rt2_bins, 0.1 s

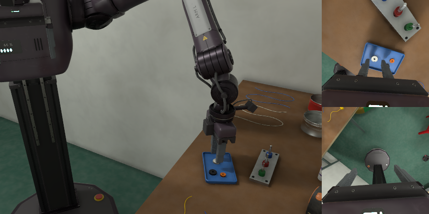R 307 16 338, 0 0 -100, 0 -100 0, 110. L 465 471 37, 0 0 -100, 98 -19 0, 34. Camera 1069 57 581, -82 32 -48, 37 93 0

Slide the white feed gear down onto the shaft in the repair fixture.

0 128 128 128 128 128 128 0 127 129 128 128 128 129 177
